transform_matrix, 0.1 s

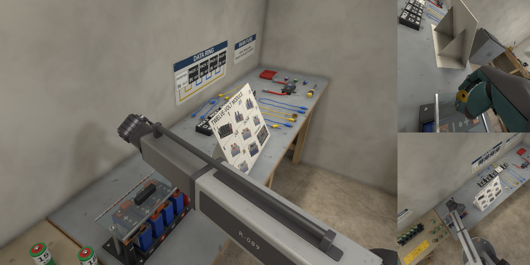R 638 -243 152, 1 -1 -100, -63 -78 0, 21, tips 15 29 122, 24 63 122, 7 66 123, -8 28 64, -17 31 56. Base. Camera 177 283 762, 46 -70 -55, -83 -55 0
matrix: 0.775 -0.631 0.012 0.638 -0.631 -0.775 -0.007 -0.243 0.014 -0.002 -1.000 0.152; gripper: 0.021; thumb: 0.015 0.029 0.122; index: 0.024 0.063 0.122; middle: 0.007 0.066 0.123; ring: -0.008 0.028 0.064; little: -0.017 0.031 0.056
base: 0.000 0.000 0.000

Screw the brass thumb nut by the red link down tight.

matrix: 0.654 -0.757 -0.001 0.638 -0.757 -0.654 -0.005 -0.243 0.003 0.005 -1.000 0.153; gripper: 0.006; thumb: 0.016 0.044 0.117; index: 0.023 0.060 0.121; middle: 0.006 0.053 0.119; ring: -0.008 0.028 0.063; little: -0.016 0.031 0.058
